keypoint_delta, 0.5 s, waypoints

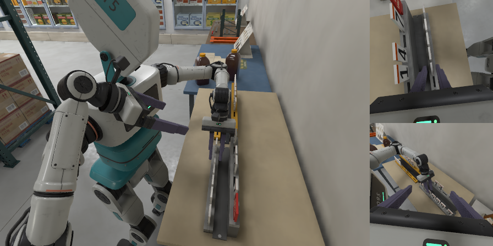R -52 350 472, 67 61 41, 51 2 -86, 128. L 107 641 574, -7 93 -36, -98 -1 19, 30. Base. Camera 734, -2 62 78, 100 3 0

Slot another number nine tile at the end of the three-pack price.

R500500500 L498526496500500499500499499 B500500500
